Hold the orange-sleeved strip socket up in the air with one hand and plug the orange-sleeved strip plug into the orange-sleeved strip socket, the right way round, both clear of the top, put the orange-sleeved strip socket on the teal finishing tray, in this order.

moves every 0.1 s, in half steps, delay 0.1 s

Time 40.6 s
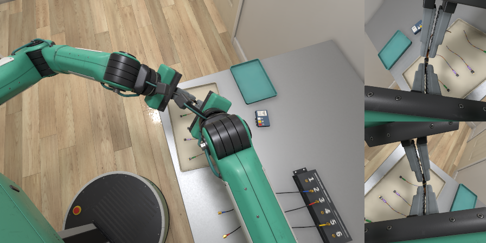C569 R504631314480572566550449570004e542605189 L499635320572569499451551429004e380627356

R488500505
R488500505
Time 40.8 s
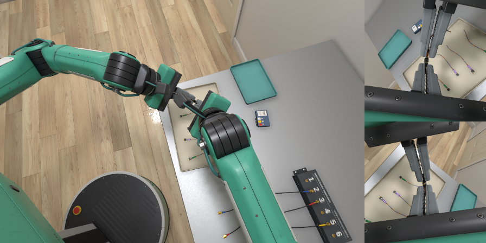C569 R504632314481572566550449570004e542605189 L499635320572570500451551429004e380627356

hold
hold
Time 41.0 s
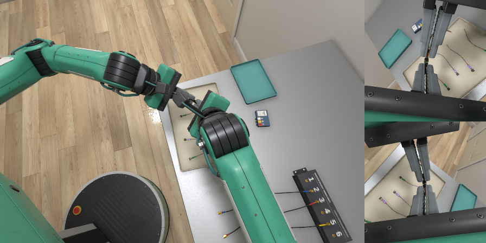C569 R504632314481573566550449570004e542605190 L498635320572570500451551429004e380627356

R488500505
R487500507
L502496493
